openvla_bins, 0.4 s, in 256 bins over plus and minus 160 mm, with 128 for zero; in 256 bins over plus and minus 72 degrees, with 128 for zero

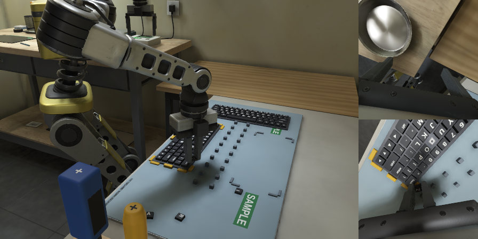R 35 94 762, 0 91 42, 88 -20 43, 16. L -174 -403 1361, 0 90 43, 98 8 -17, 110. Base. Camera 452, 0 -90 -43

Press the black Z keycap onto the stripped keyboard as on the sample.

133 102 182 128 57 94 35 128 128 128 128 128 128 255 128 128 128
